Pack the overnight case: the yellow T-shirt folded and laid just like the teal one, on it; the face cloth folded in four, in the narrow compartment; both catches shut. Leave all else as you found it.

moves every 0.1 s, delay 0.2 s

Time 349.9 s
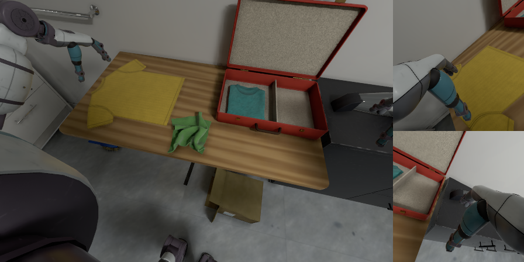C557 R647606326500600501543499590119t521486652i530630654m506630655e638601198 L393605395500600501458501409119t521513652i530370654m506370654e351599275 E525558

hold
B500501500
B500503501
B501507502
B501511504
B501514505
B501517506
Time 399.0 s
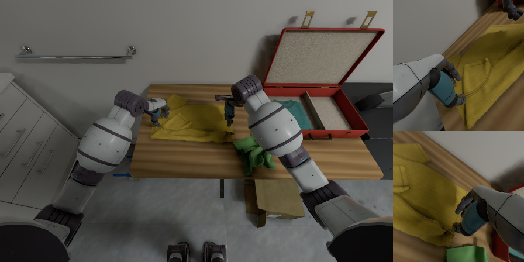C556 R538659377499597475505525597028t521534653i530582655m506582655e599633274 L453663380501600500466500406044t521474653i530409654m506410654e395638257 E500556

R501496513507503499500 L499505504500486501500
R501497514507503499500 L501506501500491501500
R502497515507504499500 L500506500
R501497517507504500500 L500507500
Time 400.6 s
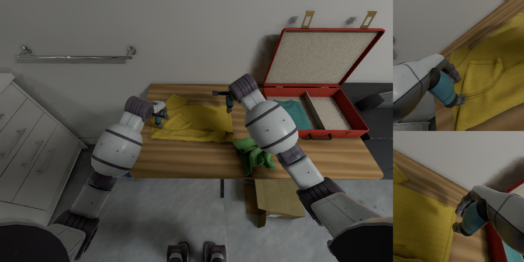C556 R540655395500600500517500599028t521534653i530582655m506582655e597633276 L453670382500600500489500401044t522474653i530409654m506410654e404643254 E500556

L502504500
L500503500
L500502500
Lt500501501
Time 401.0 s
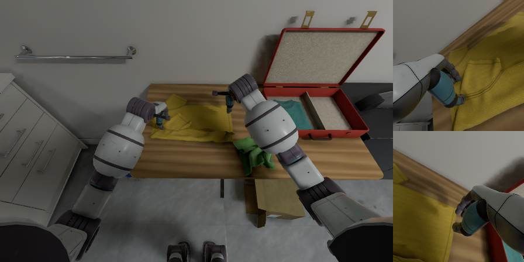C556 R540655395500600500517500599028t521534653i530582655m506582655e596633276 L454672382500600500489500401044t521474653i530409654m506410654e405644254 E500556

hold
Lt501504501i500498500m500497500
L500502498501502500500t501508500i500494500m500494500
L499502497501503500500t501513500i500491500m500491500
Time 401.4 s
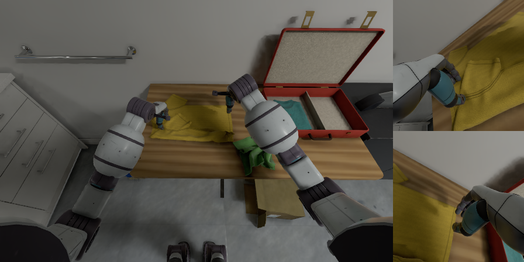C555 R540655395500600500517500599028t521534653i530582655m506582655e596633276 L454672382500600500489500401044t521474653i530409654m506410654e405644254 E500556

L499502495500503500500t501517499i500489500m500489500
L499502495t501520499i500489500m500489500
L499502495t501522498i500489500m500489500
L499501496t500522498i500487500m500486500
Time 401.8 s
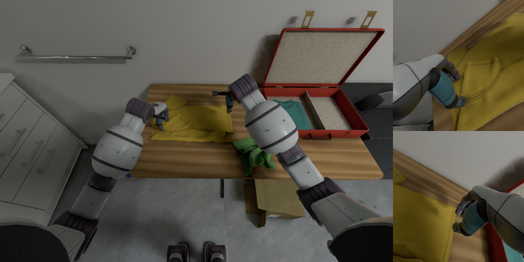C555 R540655395500600500517500599028t521534653i530582655m506582655e597633276 L454672381500600500486500401062t522483653i530401654m506401654e404643254 E500556

L500501496t500520498i500484500m500483500
L500501497t500514498i500486499m500483499
L499501496t500502500i500490499m500487499
L499501496t499492502i500499500m500497500
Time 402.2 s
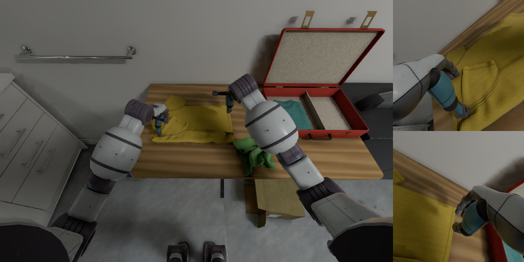C555 R540655395500600500517500599028t521534653i530582655m506582655e596633276 L453672379500600500486500401102t522509651i530385655m506386654e403644252 E500556

L499501496t499484504i500507502m500506501
L500500496t500479504i500513502m500511501
L500501496t501474503i500517502m500513501
L499502496t501478501i500513501m500509500
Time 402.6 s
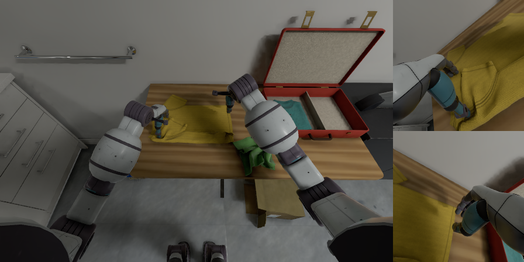C556 R540655395500600500517500599028t521534653i530582655m506582655e597633276 L453672378500600500486500401109t521507652i530379654m506377654e403644250 E500556

L499502496t501487500
L499503497t500497499i500501499m500502500
Lt500501499m500502500
L500502500t500503499m500503500
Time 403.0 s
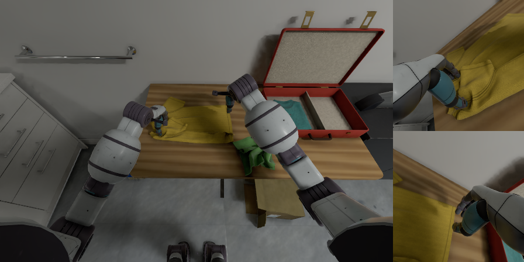C555 R540655395500600500517500599028t521534653i530582655m506582655e596633276 L453672376500600500486500401073t521486655i530395656m506390654e402644250 E500556

L500502500t500502499i500501499m500504500
Li500502499m500505500
hold
Li500502500m500504500
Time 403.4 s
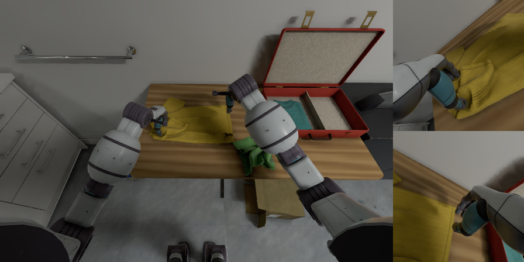C556 R540655394500600500517500599028t521534653i530582655m506582655e596633276 L453672376500600500486500401072t521486654i530394655m506393654e402644249 E500556

Li500502500m500503500
hold
Lm500502500
hold
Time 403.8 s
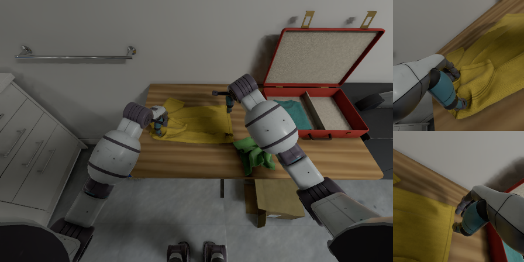C555 R540655395500600500517500599028t521534653i530582655m506582655e596633276 L453672376500600500486500401069t521486653i530397655m506397654e402644249 E500556

L500497500m500501500
L500493500i500499500m500499500
L500490500m500498500
L500490500t500501500
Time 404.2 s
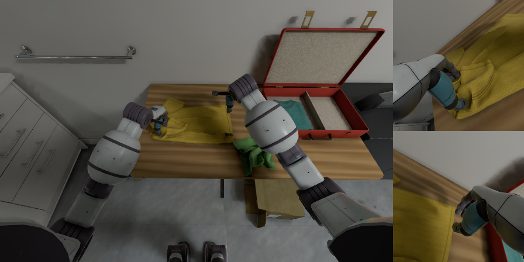C555 R540655395500600500517500599028t521534653i530582655m506582655e596633276 L453672375500600500486500401068t521486653i530398654m506399655e402644249 E500556

L500489500
L500489500m500499500
L500490500
L500491500
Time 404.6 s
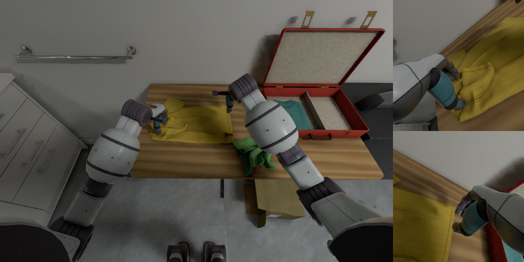C556 R540655395500600500517500599028t521534653i530582655m506582655e597633276 L453667375500600500486500401070t521487653i530397654m506397654e401643250 E500556

L500494500
hold
hold
L500495505500499500500t500498500i500502500m500502500
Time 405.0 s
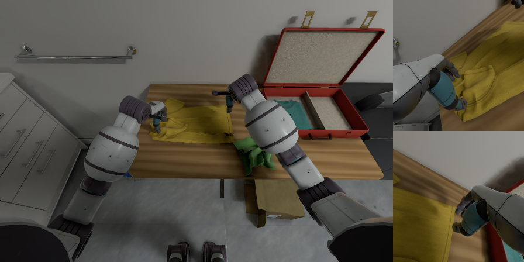C556 R540655395500600500517500599028t521534653i530582655m506582655e597633276 L453664376500600500486500401071t521487653i530397654m506396654e401643251 E500556

L500489511500498500500t500495500i500506500m500505500
L501485517500497500500t500491500i500509500m500509500
L501485520500497500500t500489500i500511500m500510500
L501489523500497500500t500489500i500511500m500511500
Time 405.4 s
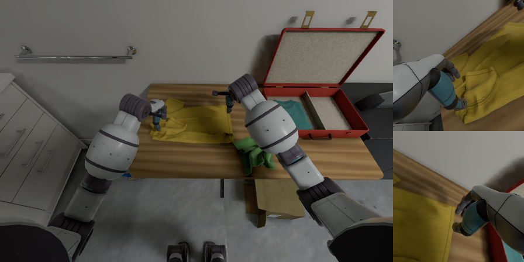C555 R540655395500600500517500599028t521534653i530582655m506582655e597633276 L453661378500600500487500401067t521486653i530399654m506398655e402643254 E500556

L501492525500497500500t500490500i500511500m500511500
L501495527500496500500t500491500i500505500m500505500
L501496529t500497500i500504500m500505500
L502497529501497500500t500497500
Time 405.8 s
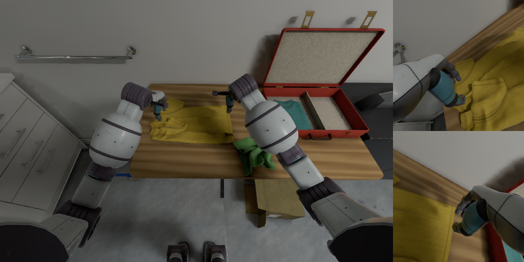C556 R540655395500600500517500599028t521534653i530582655m506582655e597633276 L453657387500600500491500400042t521474653i530412655m506411655e406641263 E500556

L502497529501497500500t500496499i500504499m500503499
L502498528500497500500t500499500i500501500m500501500
L502499527500497500500t500499500
L502500524
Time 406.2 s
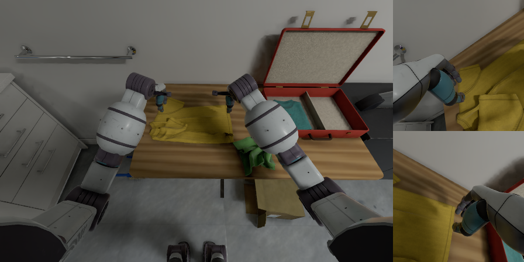C556 R540655395500600500517500599028t521534653i530582655m506582655e596633276 L454655399501600500496500400032t521468653i530416654m506416654e410639273 E500556

L501500519501498501500
L500500511
L500499504
hold
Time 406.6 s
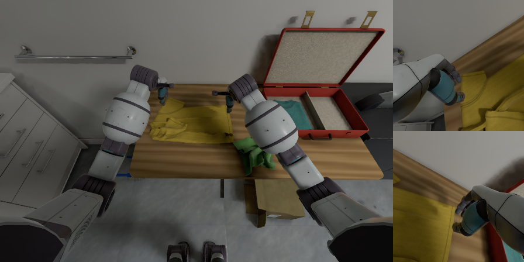C556 R540655394500600500517500599028t521534653i530582655m506582655e596633276 L455655409500600499499499400031t521467653i530416655m506416655e414636281 E500556

hold
R499501506500499500500t500498500i500502500m500501500 L502501504500498500500
R499501513500497500500 L504501509500495500500
R499502518500496500500 L506502513500493500500
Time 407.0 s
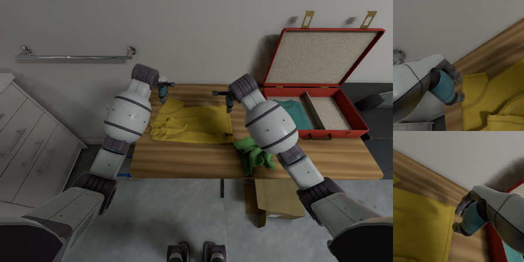C555 R540655395500600500517500599028t521534653i530582655m506582655e597633276 L455655410500600500500500400031t521467653i530416655m506416655e415635282 E500556

R499503520500495500500 L506503515500492500500
R498506519500495500500 L507504515500492500500
R498506519501494500500 L506505514501491500500e506494512
R498508518501494501500 L506507513501491500500e499491513
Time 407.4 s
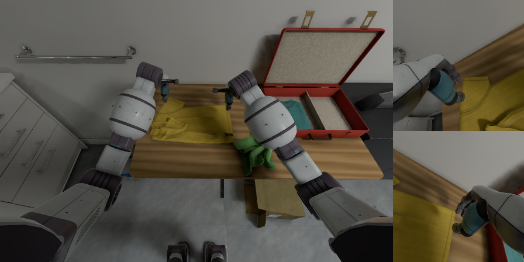C556 R540656401500600499512501599031t521532653i530584655m506583655e595631280 L457655414500600500509500400031t521467653i530416655m506416655e420635285 E500556

R498510516500494501500 L505508514501490501500e502492513
R498511513500494500500 L505510512500491500500e503492512
R499512510500495500500 L505511511500491500500e500492512
R500513508501496501500 L503513509500493500500e501494509
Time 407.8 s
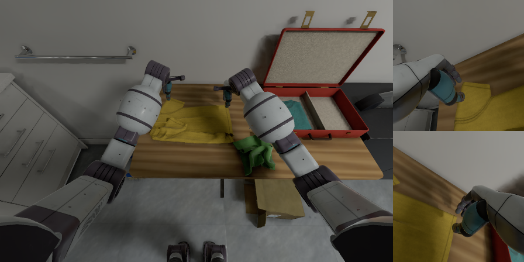C555 R539659409500600499504501600031t521532653i530584655m506583655e594629285 L459658421500600500522500402031t521467653i530416655m506416655e422632291 E500556

R499515506500497501500 L503516507500495500500e506498505
R500515504500497500500 L502517505500497500500e506500502
R500512503 L502514504500497500500e500497503
R500508501500499500500 L501510502e497497503
